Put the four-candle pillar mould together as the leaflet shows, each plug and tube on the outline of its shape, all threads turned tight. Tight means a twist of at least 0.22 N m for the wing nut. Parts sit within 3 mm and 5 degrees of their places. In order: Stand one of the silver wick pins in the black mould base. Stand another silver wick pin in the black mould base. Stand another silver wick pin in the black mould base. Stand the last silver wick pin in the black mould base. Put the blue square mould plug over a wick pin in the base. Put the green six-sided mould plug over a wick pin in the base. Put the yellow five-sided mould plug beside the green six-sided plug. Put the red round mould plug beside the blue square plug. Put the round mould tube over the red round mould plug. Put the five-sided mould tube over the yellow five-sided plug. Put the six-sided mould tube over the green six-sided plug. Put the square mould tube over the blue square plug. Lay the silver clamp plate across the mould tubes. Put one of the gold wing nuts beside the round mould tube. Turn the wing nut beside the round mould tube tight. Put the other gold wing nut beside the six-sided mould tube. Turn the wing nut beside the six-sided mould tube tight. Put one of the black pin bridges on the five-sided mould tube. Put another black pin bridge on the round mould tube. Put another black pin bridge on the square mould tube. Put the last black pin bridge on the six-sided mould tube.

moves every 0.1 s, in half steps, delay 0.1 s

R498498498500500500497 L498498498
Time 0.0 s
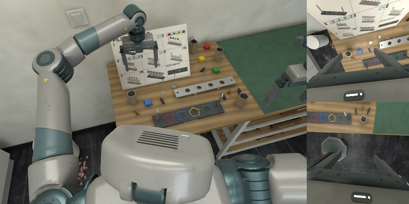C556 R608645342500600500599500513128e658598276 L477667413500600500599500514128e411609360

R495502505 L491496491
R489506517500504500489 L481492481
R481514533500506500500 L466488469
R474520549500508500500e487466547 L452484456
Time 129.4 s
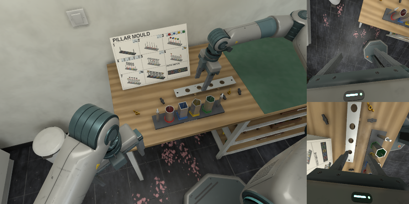C556 R552694406489599497525500403075e644624421 L470642287500600500579500562128e441609215

R556582559504500484500
R540562543504500488500
R526544528
R516526517503500496503
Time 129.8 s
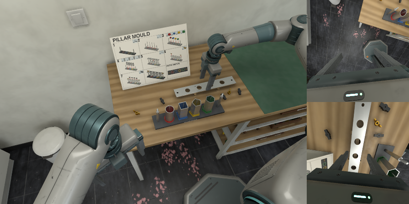C556 R562709418499600499525499403075e647630421 L470642287500600500579500562128e442609215

hold
hold
hold
hold
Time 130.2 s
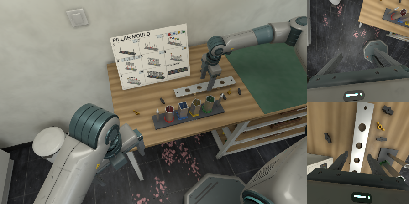C556 R563711419500600500525500403078e648630421 L470642287500600500579500562128e442609215

hold
R502498498
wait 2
R502514498
R500530498
R500540498
R500538498
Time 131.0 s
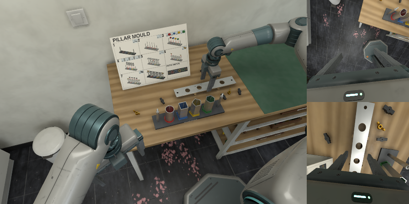C556 R563714419500600500525500403078e647632421 L470642287500600500579500562128e442609215

R500524498
R502512498
R502502500502502500500
hold
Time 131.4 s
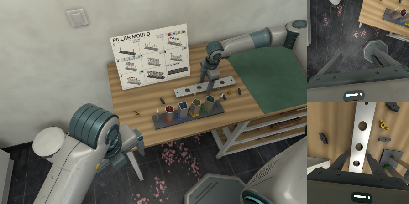C556 R563719419500600500525500403078e647634421 L470642287500600500579500562128e442609215

hold
R500498498500500500460
R500498498500500500460
R502498498500500500460
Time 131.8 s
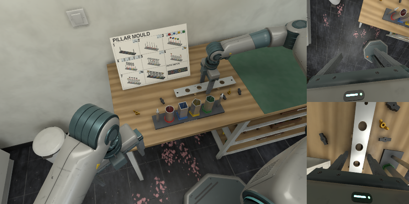C556 R563719419500600500524500403074e647634421 L470642287500600500579500562128e442609215

R502498498500500500490
R502498498500500500490
R502498498500500500490
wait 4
R497482493
R486464486
R462436468
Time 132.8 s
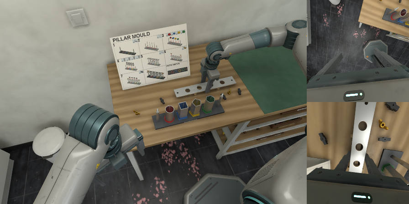C556 R563717418500600500524500403056e646633421 L470642287500600500579500562128e442609215

R439414448
R418402429e415448501
R403398418
R400402414
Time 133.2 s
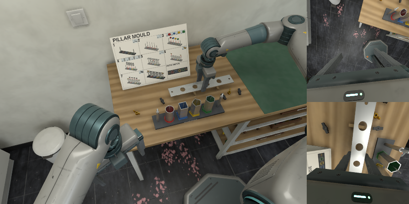C556 R551703409500600500524500403056e634626421 L470642287500600500579500562128e442610215

R402406414
R415420424
R429434435
R450452454
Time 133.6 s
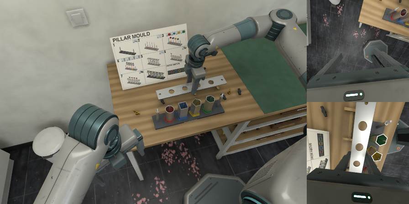C556 R536690396501600501524500403056e617619418 L469642287500600500579500562128e442610216

R468466469
R484480483
hold
hold
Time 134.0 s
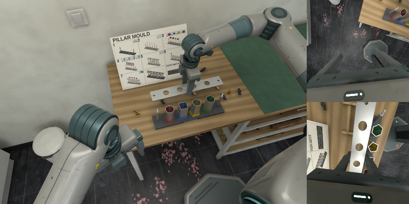C556 R531686392500600500524500403056e612616417 L469642287500600500579500562128e442610216

hold
R504496488
R508498477
R513502453
R518504436
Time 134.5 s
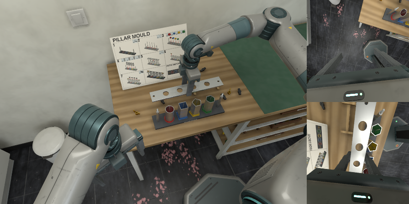C556 R531686389500600500524500403056e612616417 L469642287500600500579500562128e442610215

R519504430
R518504436
R514502450
R511500465
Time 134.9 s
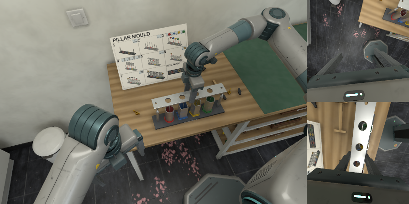C556 R534687379500600501524501403056e610617416 L469642287500600500579500562128e442610215

R507498481
hold
hold
hold
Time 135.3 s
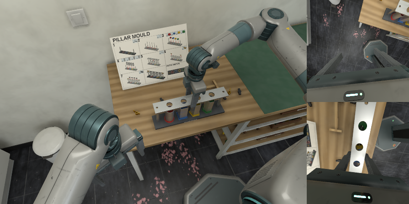C556 R535688376500600500524500403056e609617416 L469642287500600500579500562128e442610216

R504504499
R504512499498498502500
R504518499
R504522499500500502500
R504524499
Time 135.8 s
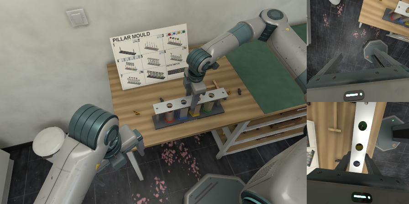C556 R535690376500600499524500403056e610619416 L469642287500600500579500562128e442610216

R504524499
R502520498
R502514500
R502508500
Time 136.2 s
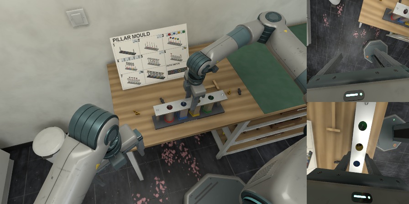C556 R535694375499600500524500403056e610621417 L469642287500600500579500562128e442610215

hold
hold
hold
R504496499
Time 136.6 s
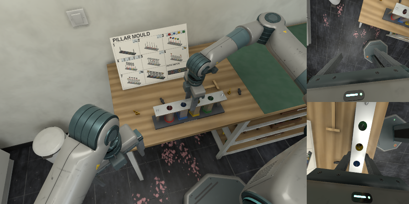C556 R535695376499600500524500403056e609621417 L470642287500600500579500562128e442610216

R504490499
R504488499
hold
hold
hold
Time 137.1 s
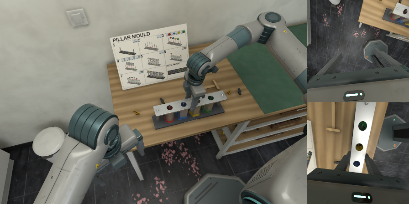C556 R535694375499600500524500403056e610621417 L469642287500600500579500562128e442610216

hold
R500500500
R500502500
R502504500
R502504500
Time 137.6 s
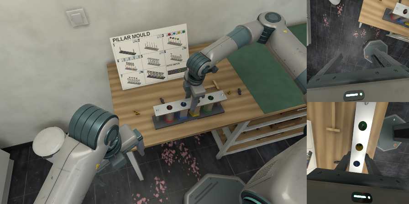C556 R535694376500600500524500403056e609621417 L469642287500600500579500562128e442610216

hold
hold
hold
hold
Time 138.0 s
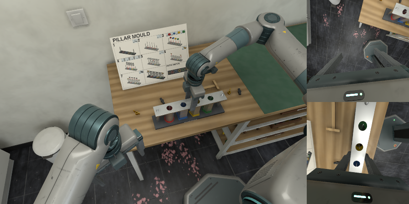C556 R535695376500600500524500403056e609622416 L469642287500600500579500562128e442610216

R502500498500500502514
hold
hold
hold
R502490500
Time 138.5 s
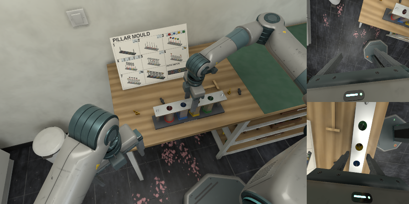C556 R535695376500600500524500403070e609622417 L469642287500600500579500562128e442610216

R500476500
R484450502500506500497e483466491
R459424502500514500500
R424418505500526500495
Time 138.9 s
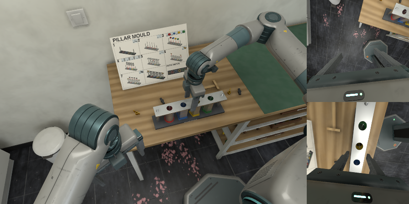C556 R533691376499600500522500403067e608617416 L470642287500600500579500562128e442610216

R390436507500536500500
R363460509500546500494
R349482509500550500500
R345502509500552500494
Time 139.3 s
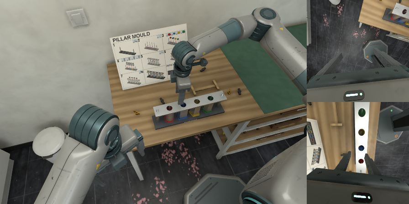C556 R515681377500600499502499400056e591613408 L469642287500600500579500562128e442610216

R345522509502552500500
R355546510502550502496
R367574510504546503500
R383598508504540503497
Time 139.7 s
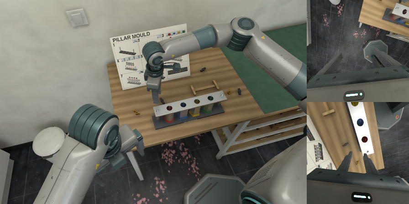C556 R489685378501600499473499404046e570618395 L469642287500600500579500562128e442610216

R396610508502536502500
R412606507502530502500
R428596505502524502500
R449576502504518503500
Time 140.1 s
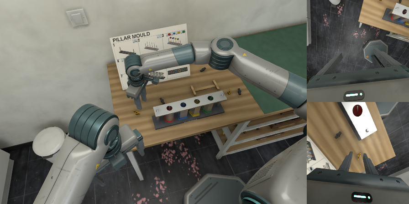C556 R474700379501600498456499410043e558627385 L469642287500600500579500562128e442610216

R467556503504512503500
R483534504504506503497
R494516501502502502497
R500506500
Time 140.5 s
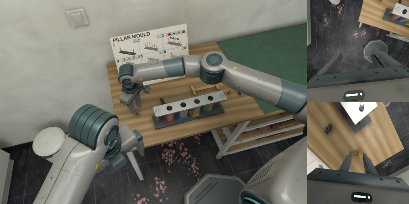C556 R466711380501600500448500414040e551634376 L469642287500600500579500562128e442610216

hold
hold
hold
hold
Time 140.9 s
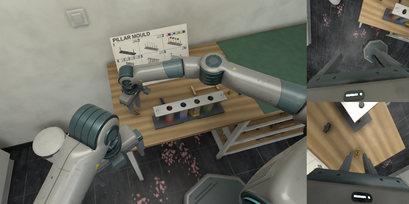C556 R466712380500600500448500414040e551635376 L469642287500600500579500562128e442610216

hold
R506508501
R506520499500502500500
R506534499
R504540499
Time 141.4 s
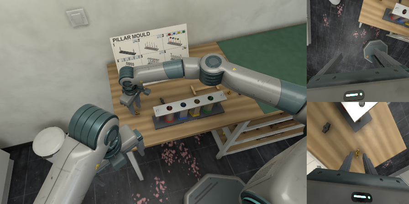C556 R466715380500600500448500415040e551636375 L470642287500600500579500562128e442610216

R504536501
R504528501
R504516499
hold
